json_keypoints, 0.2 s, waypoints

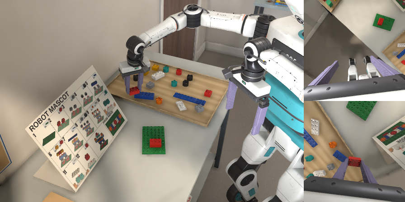R 548 -468 95, 0 -18 -98, 100 -2 0, 46. L 368 60 277, 0 0 -100, 0 -100 0, 128. Base. Camera 977 673 1001, -32 -71 -63, -91 42 0
{"right": {"points": [547.8, -446.1, 213.1, 514.5, -467.3, 95.0, 580.9, -468.9, 95.2]}, "left": {"points": [368.2, 60.5, 396.7, 368.2, -13.6, 276.7, 368.0, 134.4, 276.6]}, "base": [0.0, 0.0, 0.000]}

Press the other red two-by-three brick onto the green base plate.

{"right": {"points": [548.9, -395.6, 215.6, 518.9, -413.4, 97.3, 575.2, -419.3, 97.5]}, "left": {"points": [368.2, 60.4, 396.7, 368.3, -13.7, 276.8, 368.1, 134.3, 276.7]}}
